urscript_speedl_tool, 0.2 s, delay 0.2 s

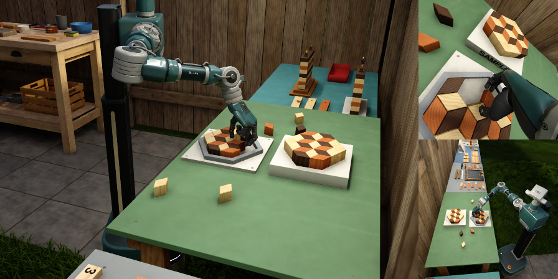R 116 596 1328, -22 97 12, 86 25 -44, 44, tips 15 18 124, 23 77 126, 6 76 125, -10 41 66, -21 39 60. Base. Camera 650, 1 41 91, 100 -1 0

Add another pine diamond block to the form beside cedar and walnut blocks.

speedl(in_tool([0.001, -0.005, -0.036, 0.00, 0.00, 0.00]), a=5)
rq_move(137)
set_thumb([0.000, 0.000, 0.000])
set_index([0.000, 0.000, 0.000])
set_middle([0.000, 0.000, 0.000])
set_ring([0.000, 0.000, 0.000])
set_little([0.000, 0.000, 0.000])
set_base([0.000, 0.000, 0.00])
